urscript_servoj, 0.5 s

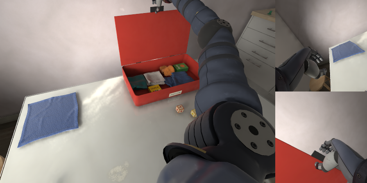R joints 103 64 -89 38 74 -30 10, 666 -762 439, 50 -31 -81, 69 -43 59, 46, tips 15 17 124, 21 78 125, 4 79 125, -13 79 122, -28 81 109. L joints 44 88 -65 137 11 -31 82, 472 252 224, 41 -26 -87, -87 18 -46, 30, tips 15 -25 124, 21 -69 125, 4 -70 125, -13 -69 122, -28 -72 109. Torso joints 674. Base. Head -45 46. Camera 107 -57 647, 49 -49 -72, -71 -71 0
servoj([1.8028, 1.1170, -1.5594, 0.6547, 1.2886, -0.5206, 0.1731]) # right
rq_move(132) # right
set_thumb([0.015, 0.017, 0.124]) # right
set_index([0.021, 0.078, 0.125]) # right
set_middle([0.004, 0.079, 0.125]) # right
set_ring([-0.013, 0.079, 0.122]) # right
set_little([-0.028, 0.081, 0.109]) # right
servoj([0.7745, 1.5330, -1.1358, 2.3842, 0.1870, -0.5360, 1.4359]) # left
rq_move(176) # left
set_thumb([0.015, -0.025, 0.124]) # left
set_index([0.021, -0.069, 0.125]) # left
set_middle([0.004, -0.070, 0.125]) # left
set_ring([-0.013, -0.069, 0.122]) # left
set_little([-0.028, -0.072, 0.109]) # left
set_torso([0.674])
set_base([0.000, 0.000, 0.0000])
set_head([-0.7840, 0.8028])

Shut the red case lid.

servoj([1.7364, 0.9784, -1.4710, 0.3876, 1.4665, -0.4734, -0.0845]) # right
rq_move(156) # right
set_thumb([0.015, 0.022, 0.124]) # right
set_index([0.021, 0.073, 0.125]) # right
set_middle([0.004, 0.074, 0.125]) # right
set_ring([-0.013, 0.071, 0.122]) # right
set_little([-0.028, 0.073, 0.109]) # right
rq_move(175) # left
set_thumb([0.015, -0.024, 0.124]) # left
set_ring([-0.013, -0.070, 0.122]) # left
set_little([-0.027, -0.072, 0.109]) # left
set_base([0.000, 0.000, -0.0001])
